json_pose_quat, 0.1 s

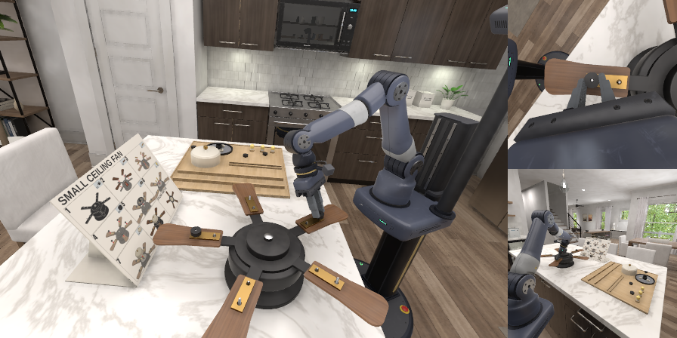R 537 107 147, -23 40 -89, 86 50 0, 26. Base. Camera 992 588 614, -37 -80 -47, -92 39 7
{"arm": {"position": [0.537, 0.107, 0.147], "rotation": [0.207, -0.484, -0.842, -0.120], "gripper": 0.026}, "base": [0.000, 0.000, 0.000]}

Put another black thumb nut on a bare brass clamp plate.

{"arm": {"position": [0.533, 0.107, 0.144], "rotation": [0.173, -0.678, -0.696, -0.160], "gripper": 0.016}}
